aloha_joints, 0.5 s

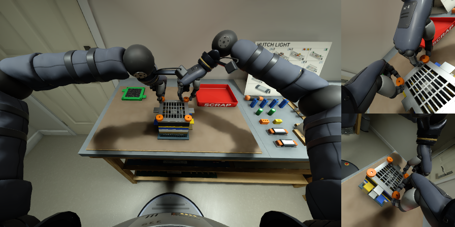R joints 90 36 -74 92 115 -78 -42, 499 -67 152, 0 0 -100, -15 99 0, 10, tips 17 29 125, 15 64 125, 6 44 63, -10 42 57, -22 41 51. L joints 103 31 -88 115 69 -82 74, 503 37 152, 0 -1 -100, -98 21 0, 10, tips 14 -30 124, 15 -64 125, 6 -45 63, -10 -42 57, -22 -42 51. Torso joints 616. Base. Head 0 48. Camera 129 0 466, 67 0 -74, 0 -100 0
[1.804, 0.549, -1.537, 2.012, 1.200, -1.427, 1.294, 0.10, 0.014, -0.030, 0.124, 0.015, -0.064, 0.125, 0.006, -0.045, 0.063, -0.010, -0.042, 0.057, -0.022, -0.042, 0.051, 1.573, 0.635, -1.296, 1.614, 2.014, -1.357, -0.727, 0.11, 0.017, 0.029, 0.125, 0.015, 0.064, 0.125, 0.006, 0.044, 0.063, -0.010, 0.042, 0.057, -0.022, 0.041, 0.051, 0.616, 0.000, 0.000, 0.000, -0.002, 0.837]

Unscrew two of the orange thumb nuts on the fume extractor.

[2.021, 0.195, -1.793, 1.734, 1.511, -1.819, 2.272, 0.00, 0.016, -0.043, 0.121, 0.017, -0.050, 0.121, 0.006, -0.045, 0.063, -0.010, -0.043, 0.055, -0.021, -0.041, 0.052, 1.639, 0.312, -1.394, 1.171, 2.212, -1.940, -1.728, 0.00, 0.015, 0.042, 0.121, 0.017, 0.053, 0.122, 0.006, 0.044, 0.063, -0.010, 0.043, 0.056, -0.021, 0.041, 0.051, 0.617, 0.000, 0.000, 0.001, -0.003, 0.837]
